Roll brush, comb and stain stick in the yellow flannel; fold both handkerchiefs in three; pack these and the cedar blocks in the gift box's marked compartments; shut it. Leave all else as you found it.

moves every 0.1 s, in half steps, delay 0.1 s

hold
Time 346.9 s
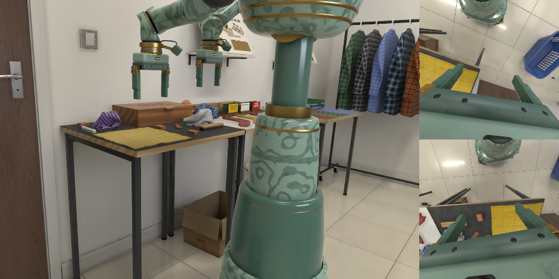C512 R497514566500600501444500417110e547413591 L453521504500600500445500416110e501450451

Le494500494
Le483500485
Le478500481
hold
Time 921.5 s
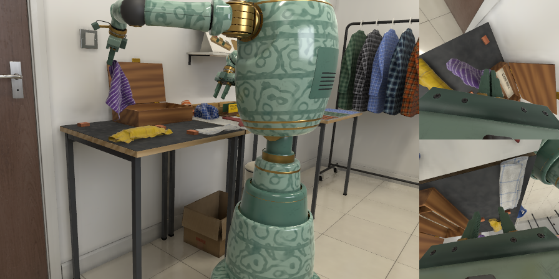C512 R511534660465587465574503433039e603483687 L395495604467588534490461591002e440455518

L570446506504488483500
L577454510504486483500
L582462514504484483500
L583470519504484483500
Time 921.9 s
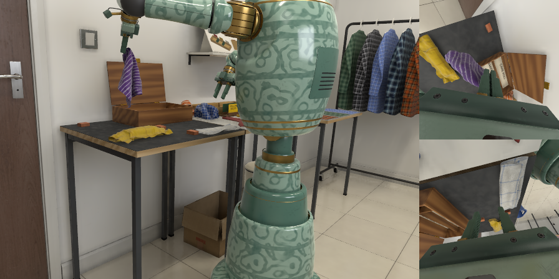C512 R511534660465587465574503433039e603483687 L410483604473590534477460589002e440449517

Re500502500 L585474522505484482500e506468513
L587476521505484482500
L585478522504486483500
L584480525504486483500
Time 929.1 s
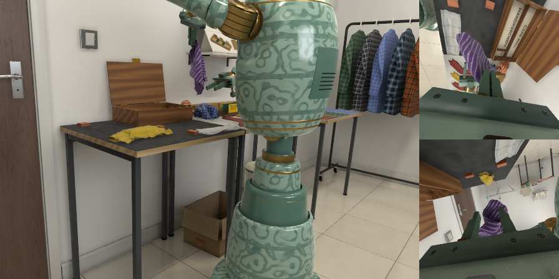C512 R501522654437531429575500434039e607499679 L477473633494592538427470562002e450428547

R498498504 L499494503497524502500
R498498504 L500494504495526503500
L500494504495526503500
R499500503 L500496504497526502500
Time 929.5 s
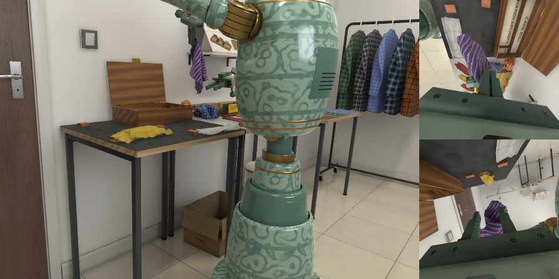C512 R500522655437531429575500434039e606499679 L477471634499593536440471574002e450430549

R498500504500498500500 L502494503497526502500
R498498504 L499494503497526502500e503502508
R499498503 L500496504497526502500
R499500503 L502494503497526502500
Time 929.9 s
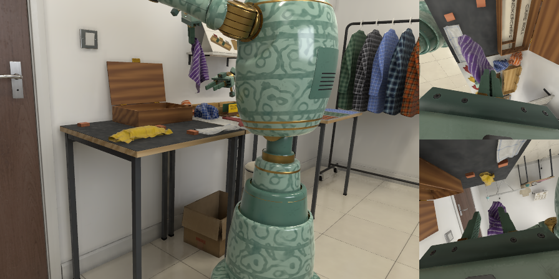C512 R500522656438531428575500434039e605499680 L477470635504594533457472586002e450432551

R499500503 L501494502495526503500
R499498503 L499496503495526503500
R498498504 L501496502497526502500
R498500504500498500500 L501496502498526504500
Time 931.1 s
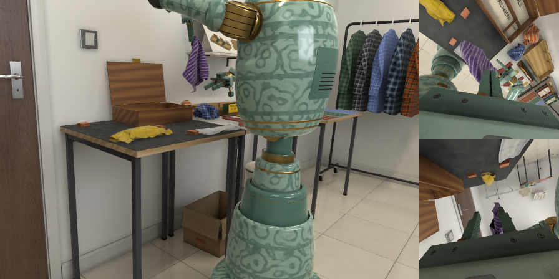C512 R499522658438531428576500435039e603499680 L477468637511597522516476596002e452436559

L500498500500526507500
R499498503 L501498502500526507500
R499498503 L501498502500524504500
R499498503 L501498502500522504500
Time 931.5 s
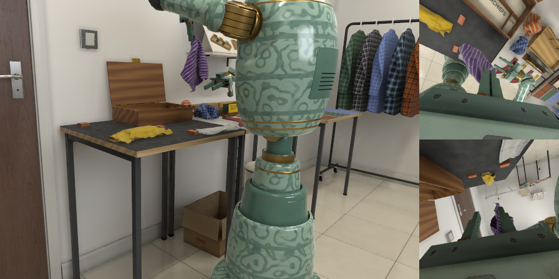C512 R498523659439531427577500436039e602499680 L477468638511597519536478591002e453437561

R498498501 L500498500500518504500
R498498501 L500498500499514503500
L500498500499510503500
R501500502
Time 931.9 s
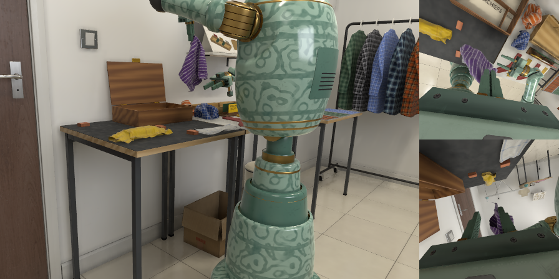C512 R498522660439531427577500436039e601499680 L477468638512598518549479584002e454438562

L502498499500502500500
hold
hold
hold
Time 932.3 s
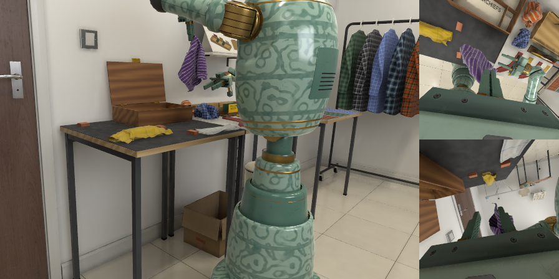C512 R498522660439531427577500436039e601499680 L477467638511598517551479583002e454438563

hold
hold
hold
hold
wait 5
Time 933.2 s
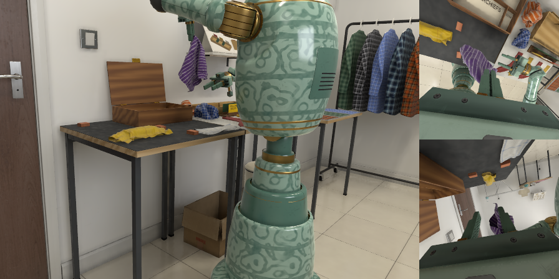C512 R498523660439531427577500436039e601499680 L477468638511598517551479583002e454438563

R495498489499500503486
R489496479e493500500
R483496468497500502500
R477494460495502503500
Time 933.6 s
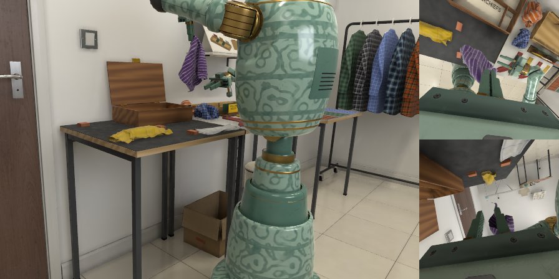C512 R497522658439530427577500436025e600500680 L477468638511598517551479583002e454438563

R475494457496502505500
R476494458496502505500
R476496458495502503500
R475494457495502503500
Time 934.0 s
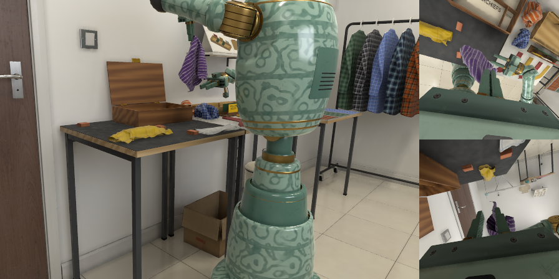C512 R491521649437526427576500435025e598503678 L477468638511598517551479583002e454438563

R475494457496502505500
R476496458496502505500
R474498459e479508492
R471500462
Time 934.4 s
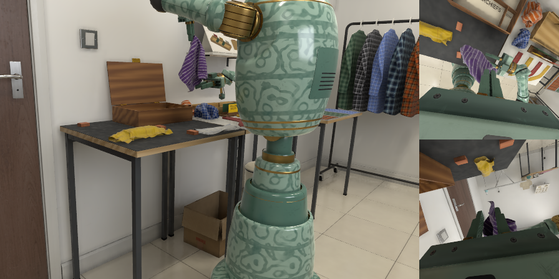C512 R486520639435521427575500434025e594507675 L477468638511598517551479583002e454438563

R469502463
R469502463
R474502467
R479502473
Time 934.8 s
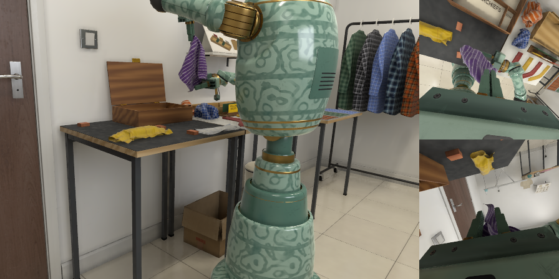C512 R479521631435521427575500434025e587508673 L477468638511598517551479583002e454438563

R483502480
R487500487
hold
R501500497
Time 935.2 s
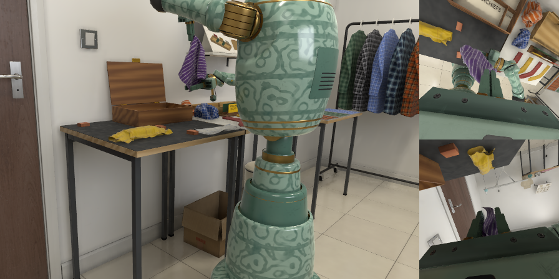C512 R475521626435521427575500434025e583509671 L477468638511598517551479583002e454438563

R502500499
hold
hold
hold
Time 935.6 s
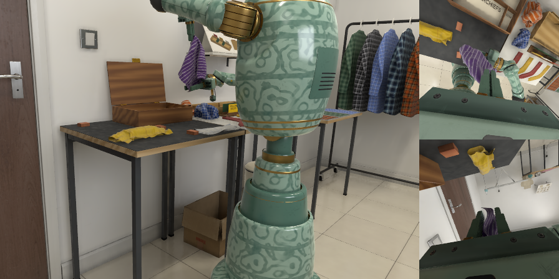C512 R474522626435521427575500434025e583509671 L477468638511598517551479583002e454438563

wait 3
R500498500500500500490
R500498500500500500490
R502500499500500500490
R502500499500500500492
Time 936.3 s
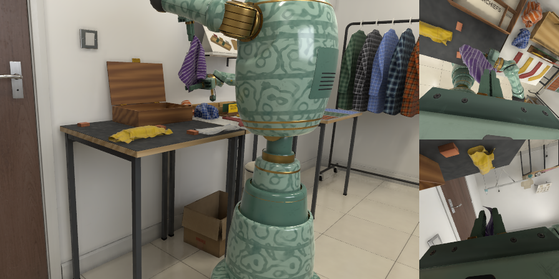C512 R474521626435521427575500434015e583509671 L477468638511598517551479583002e454438563

hold
R500498500500500500503
hold
hold
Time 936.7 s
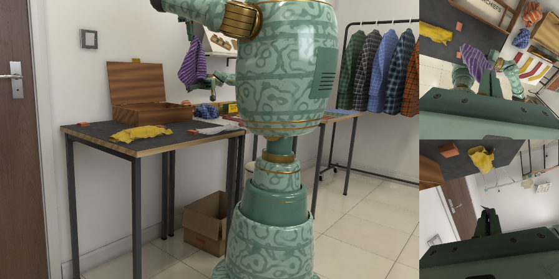C512 R474521626435521427575500434006e583509671 L477468638511598517551479583002e454438563

R502500499
R501504497
R501508497
R502512499
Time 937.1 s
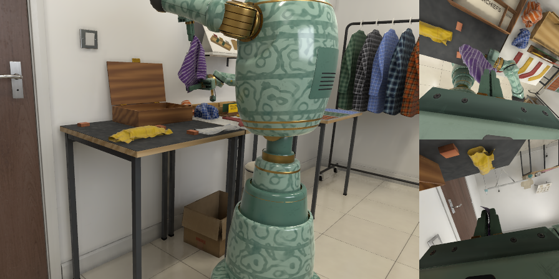C512 R474522626435521427575500434006e583509671 L477468638511598517551479583002e454438563

R502514499
R503514498
R503514498
R501512497
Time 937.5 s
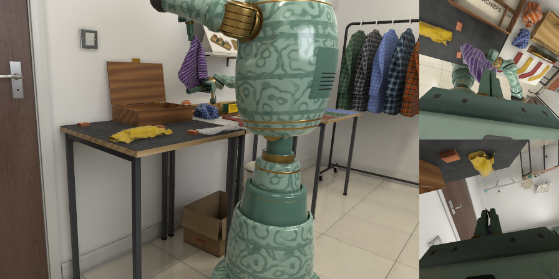C512 R475525626435521427575500434006e583511670 L477468638511598517551479583002e454438563

R501508497
hold
hold
hold
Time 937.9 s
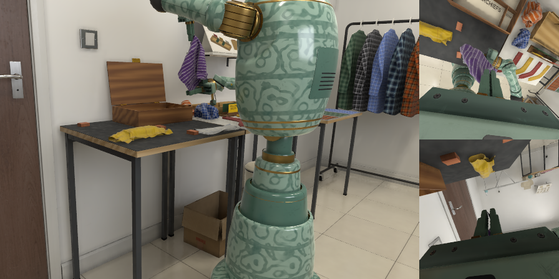C512 R475527626435521427575500434006e583512669 L477468638511598517551479583002e454438563

R500500500
hold
hold
hold
hold
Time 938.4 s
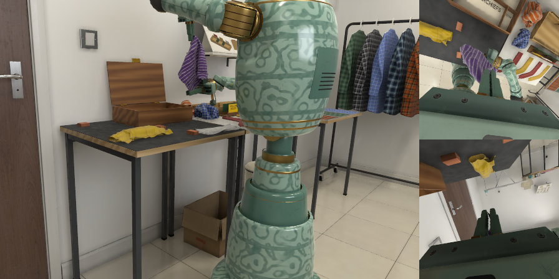C512 R475527626435521427575500434006e583512669 L477468638511598517551479583002e454438563

hold
R502498499500500500497
hold
hold
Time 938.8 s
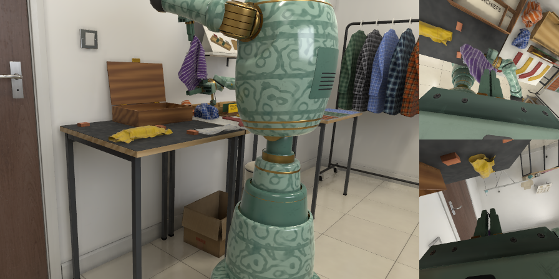C512 R475527626435521427575500434002e583512669 L477468638511598517551479583002e454438563

hold
R500500500500500500497
hold
hold
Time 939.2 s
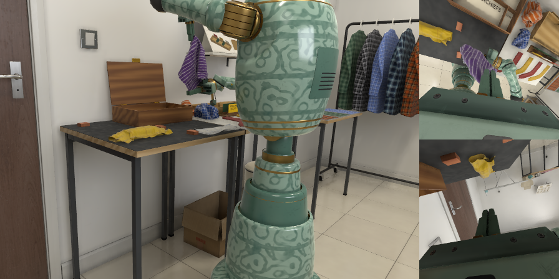C512 R475527626435521427575500434002e583512669 L477468638511598517551479583002e454438563

R502498499500500500504
hold
hold
hold
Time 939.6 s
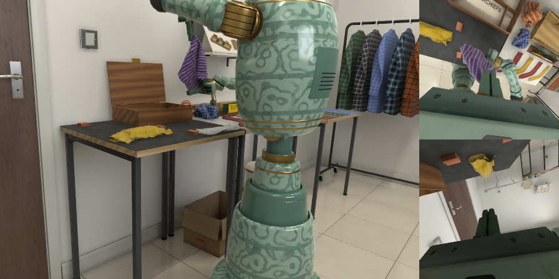C512 R475527626435521427575500434002e583512669 L477468638511598517551479583002e454438563

hold
hold
R507492507503502498500 L497504495503494498500
R513484518508502495500e514472529 L494508490506488494500
R521476529514502491500e517456541 L492512484506482491500
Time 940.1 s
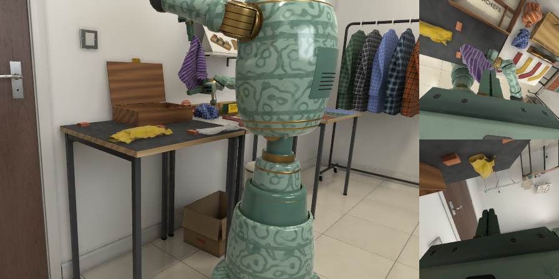C512 R476526626435522427574500433002e584511670 L477468638512598518550478584002e453438562

R527470540517502489500 L488516481510478489500
R531466542519502488500 L487516480510476486500
R531466542518502487500 L487518480510474486500
R530466540518502487500 L487520480509474487500
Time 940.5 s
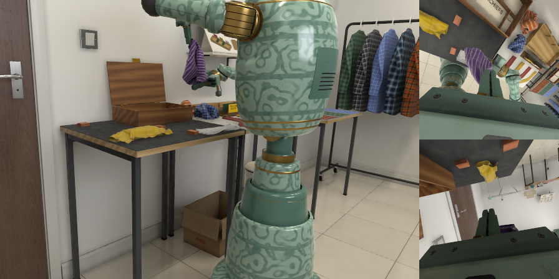C512 R481520635435535432573503432002e589500679 L474471634516595527534469589002e447443554

R530464540519500488500 L487522480509476487500
R528460537520502487500 L488524481509476485500
R524458534521502484500 L488526484508476483500
R522454531524502482500 L490526485504478481500
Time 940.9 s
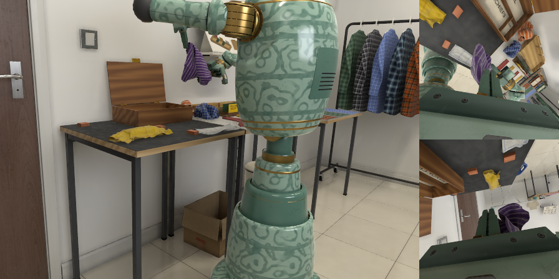C512 R487512644438551440572506431002e593488686 L471477630519591538512460591002e443450543

R520450528528502480500 L493524485502480480500
R518448524528504480500 L494524487501480478500
R517448520528504480500 L493526488500480477500
R516448518528502480500 L493530488501482476500
